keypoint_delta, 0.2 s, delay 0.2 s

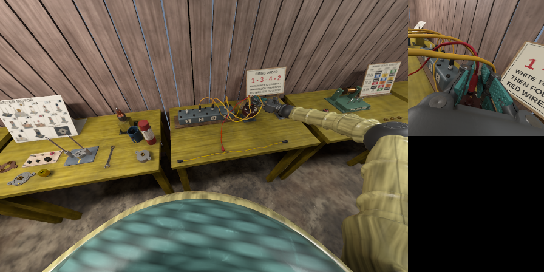R 359 578 817, -82 0 57, 57 0 82, 16. Base. Camera 1548, 0 77 64, 100 0 0

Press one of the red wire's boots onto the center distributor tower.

R503519504510500513491500486
